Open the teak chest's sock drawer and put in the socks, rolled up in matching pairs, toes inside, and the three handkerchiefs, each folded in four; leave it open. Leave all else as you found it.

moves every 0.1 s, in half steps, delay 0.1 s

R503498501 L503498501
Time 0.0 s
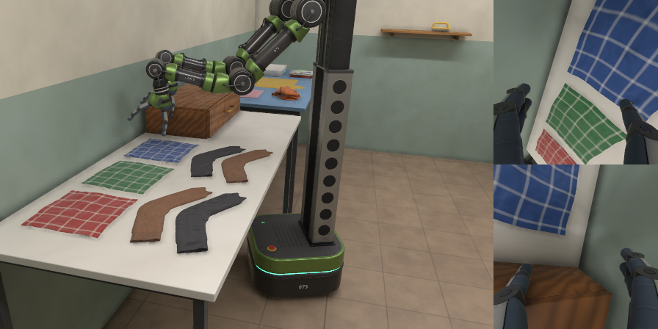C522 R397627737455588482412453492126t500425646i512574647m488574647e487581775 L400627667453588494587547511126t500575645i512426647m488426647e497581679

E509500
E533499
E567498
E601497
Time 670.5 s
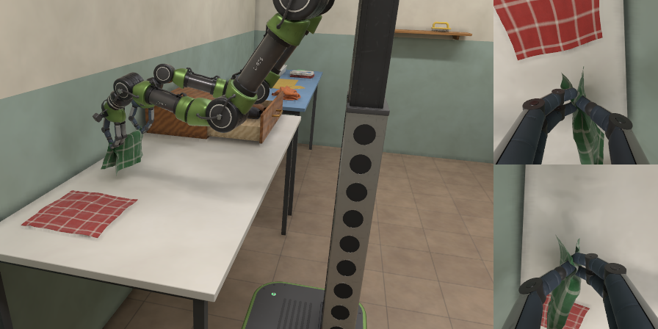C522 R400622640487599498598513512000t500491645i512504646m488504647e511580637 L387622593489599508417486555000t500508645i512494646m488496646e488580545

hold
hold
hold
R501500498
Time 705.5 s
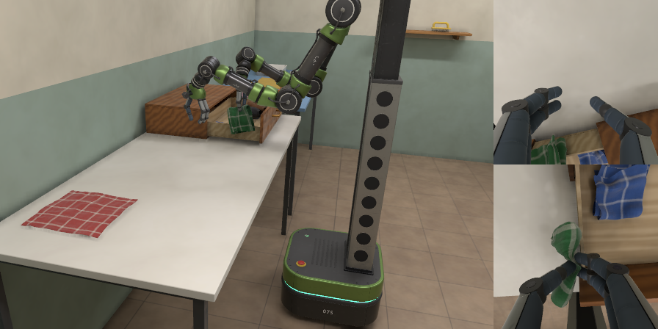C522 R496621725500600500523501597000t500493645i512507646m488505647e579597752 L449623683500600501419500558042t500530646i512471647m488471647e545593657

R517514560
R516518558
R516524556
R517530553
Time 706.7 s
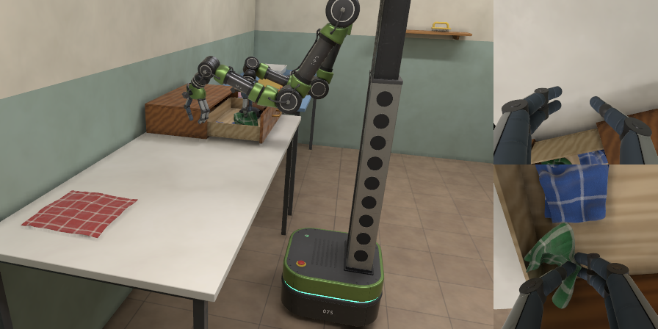C522 R503636752500600500523501597000t500493645i512507646m488505647e591601759 L449623683500600500419500558042t500530646i512471647m488471647e545593657

R516532550
R518530547
R515524544
R513520536
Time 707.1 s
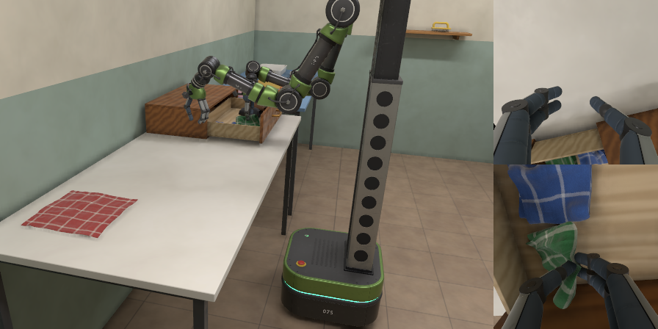C522 R506642760500600499523501597000t500493645i512507646m488505647e593601760 L449623683500600500419500558042t500530646i512471647m488471647e545593657

R511514528
hold
R504502507
hold
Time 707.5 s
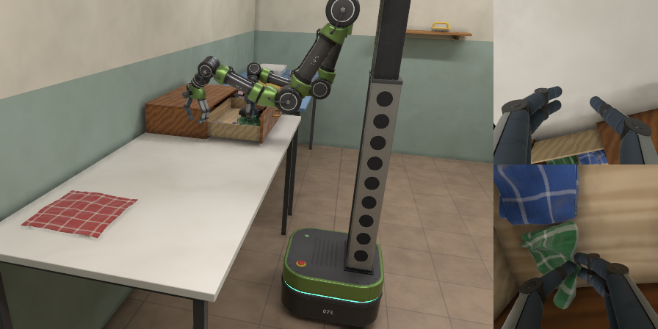C522 R507644764500600500523501597000t500493645i512507646m488505647e594602761 L449623683500600500419500558042t500530646i512471647m488471647e545593657

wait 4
R501498498
hold
hold
hold
R501502506
R503504512
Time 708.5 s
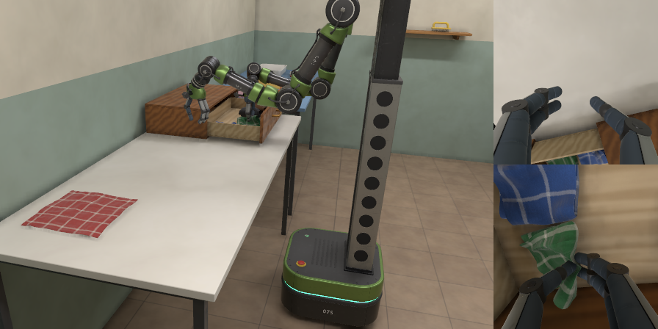C522 R507644764500600500523500597000t500493645i512507646m488505647e594601761 L449623683500600500419500558042t500530646i512471647m488471647e545593657

R503506522500502500500
R505508530500504500500
R505510538
R506512542500504500500
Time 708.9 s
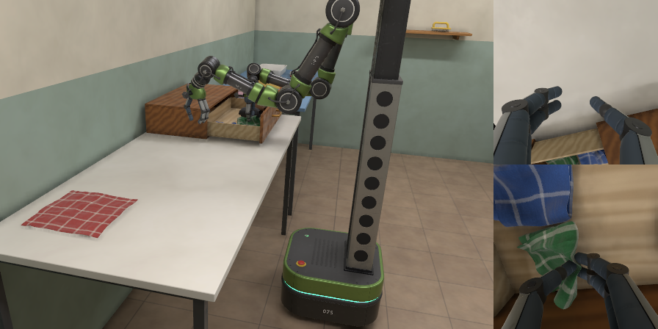C522 R507645767500600500524500597000t500493645i512507646m488505647e594601761 L449623683500600500419500558042t500530646i512471647m488471647e545593657

R505512546500506500500
R503510547500508500500
R501508547500510500500
R499508548502512500500
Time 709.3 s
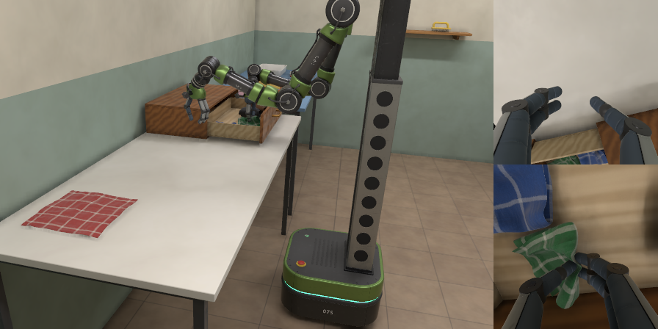C522 R508647775500600499527501596000t500493645i512507646m488505647e594601763 L449623683500600500419500558042t500530646i512471647m488471647e545593657

R499508548502512500500
R499508546502512500500
R501510545500512500500
R503510545500514502500
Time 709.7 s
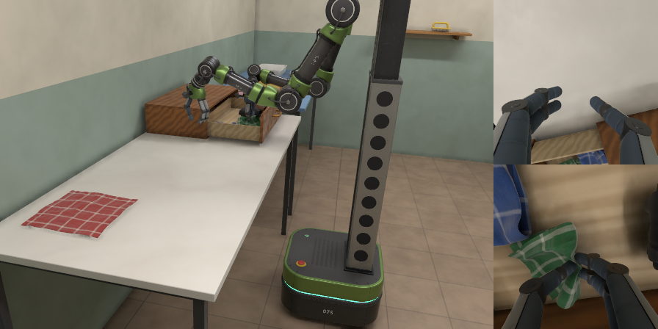C522 R507649783500600500534500594000t500493645i512507646m488505647e592601765 L449623683500600500419500558042t500530646i512471647m488471647e545593657

R503508545500514502500
R504508540500514500500
R504506532500512500500
R504504524
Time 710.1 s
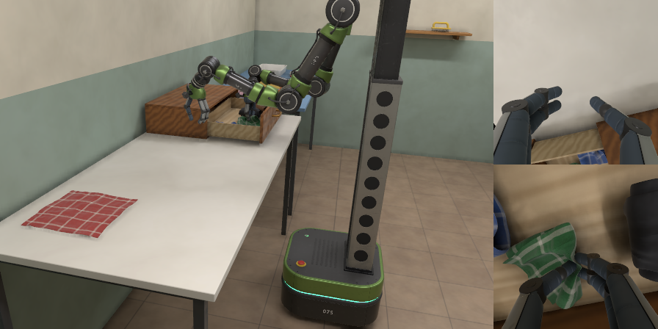C522 R507651790500600500541501591000t500493645i512507646m488505647e592600767 L449623683500600500419500558042t500530646i512471647m488471647e545593657

R503502514
R503500505500502500500
R502500501
hold
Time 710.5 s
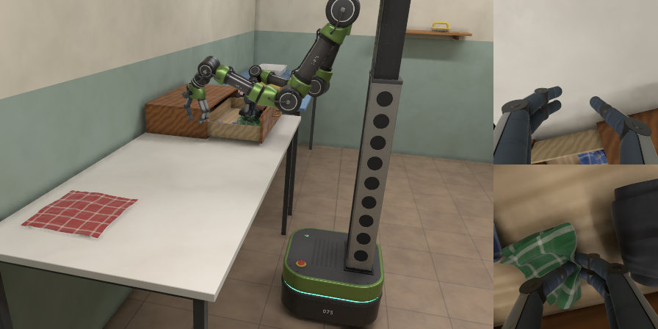C522 R508651793500600499544501590000t500493645i512507646m488505647e591600768 L449623683500600500419500558042t500530646i512471647m488471647e545593657

hold
R502500501504500499500t500509496i500494497m500493496
R503500503508500498500t500503498i500498499m500498498
R505500505509500496500t500496500i500505500m500506500
R505500505509500496500t500495501
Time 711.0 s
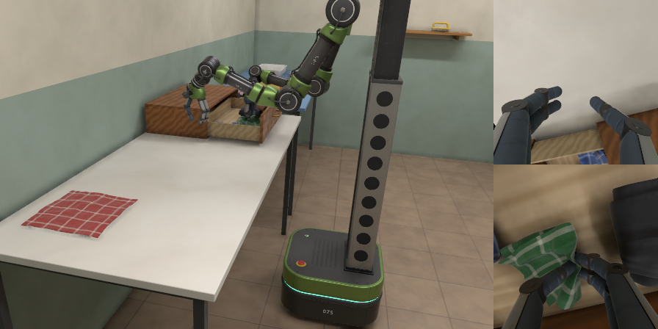C522 R508651794500600501545499590000t500493645i512507646m488506646e591600768 L449623683500600500419500558042t500530646i512471647m488471647e545593657

R505500505507500496500t500490501i500510500m500511500
R505500505507500496500t500494501i500505501m500506501
R505500505509500496500t500492500i500507500m500508500
R505498505509500496500t500496500i500504500m500504500
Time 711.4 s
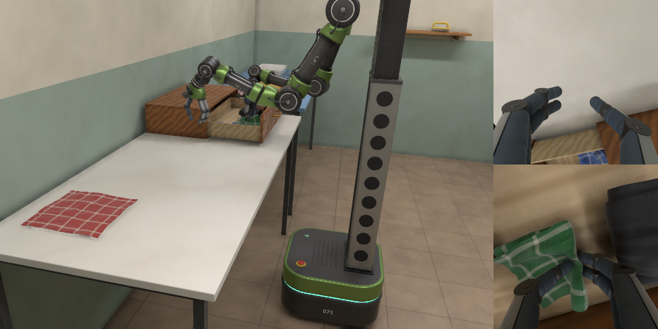C522 R508652795503600506544494589012t500485645i512514646m488514646e591600767 L449623683500600500419500558042t500530646i512471647m488471647e545593657

R505498505509500496500t500494500i500506500m500506500
R504500507507500496500
R503500505
R502500501504500499500t500499500
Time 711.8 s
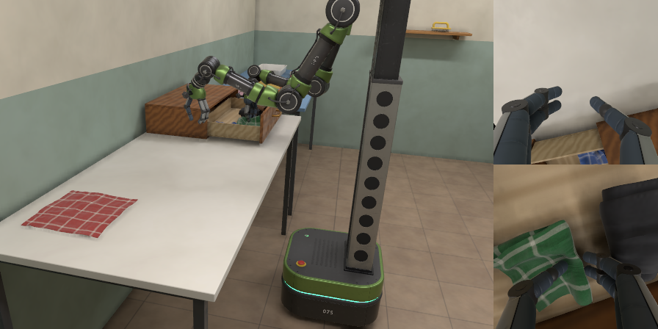C522 R509652796506599511544488589024t500479646i512520646m488520647e591600767 L449623683500600500419500558042t500530646i512471647m488471647e545593657

R502498500
hold
hold
R502492500
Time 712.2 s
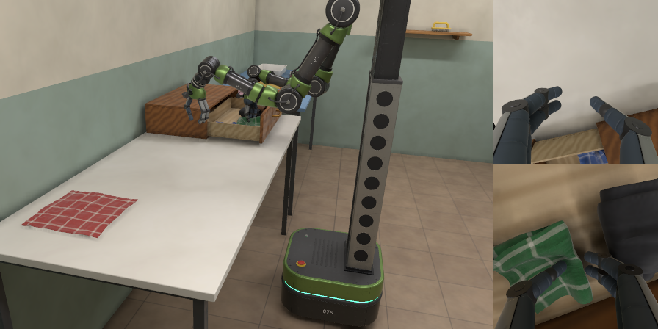C522 R509652796506599512544486589026t500478646i512521647m488521647e591600767 L449623683500600500419500558042t500530646i512471647m488471647e545593657

R502484500498498500500
R502470500
R503462497496496501500
R507456494496492501500
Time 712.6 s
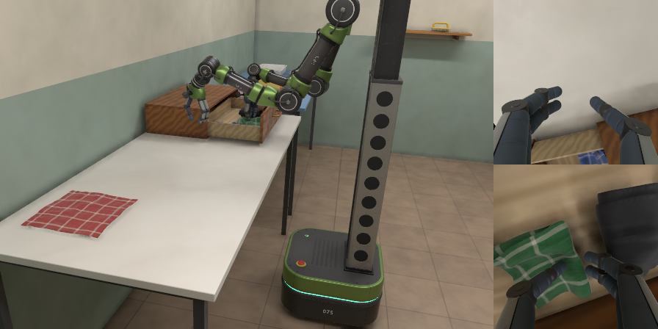C522 R509649796506599512543487589026t500478646i512521647m488521647e591600767 L449623683500600500419500558042t500530646i512471647m488471647e545593657

R512456491495490503500
R522468482493488504500
R535482475491488504500
R542494471489486505500
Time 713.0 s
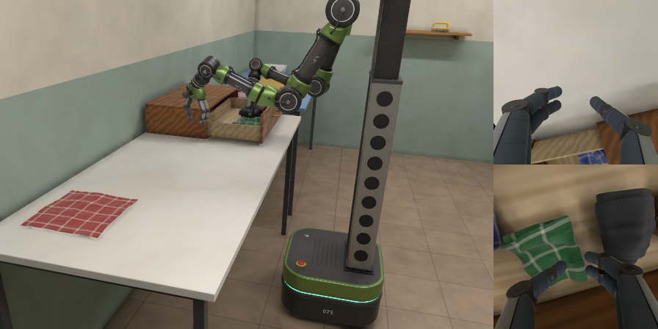C522 R511643794503600509539491592026t500478646i512521647m488521647e591600767 L449623683500600500419500558042t500530646i512471647m488471647e545593657

R540500472491486504500
R532516480492490502500
R519532487
R509544496
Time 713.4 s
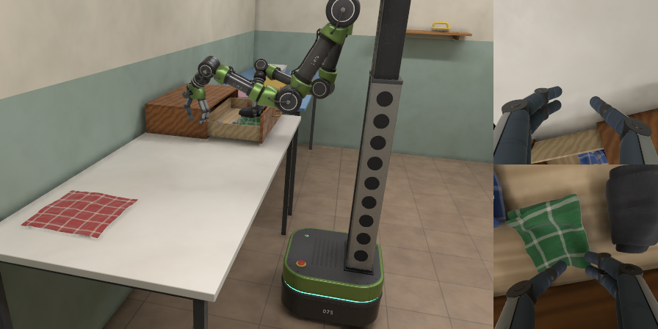C522 R517644790501600504532496595026t500478646i512521647m488521647e597602764 L449623683500600500419500558042t500530646i512471647m488471647e545593657

R504546499
R502538500
R502530500
hold
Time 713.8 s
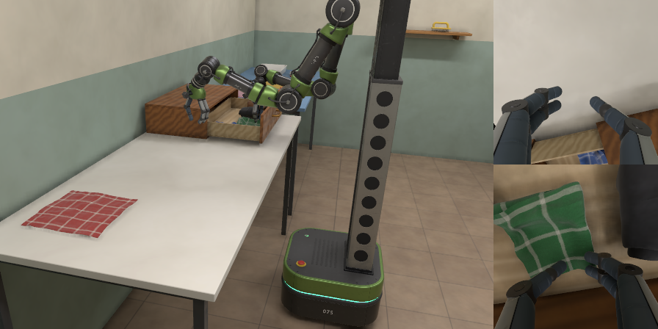C522 R518651790501600503532497595026t500478646i512521647m488521647e599602764 L449623683500600500419500558042t500530646i512471647m488471647e545593657

hold
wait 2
R502500500
R502502500
R502504500
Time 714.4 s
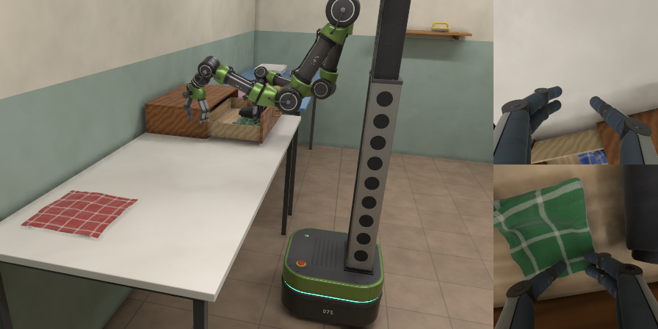C522 R518653790501600503532497595026t500478646i512521647m488521647e599602764 L449623683500600500419500558042t500530646i512471647m488471647e545593657

hold
R502504500
hold
R502504500
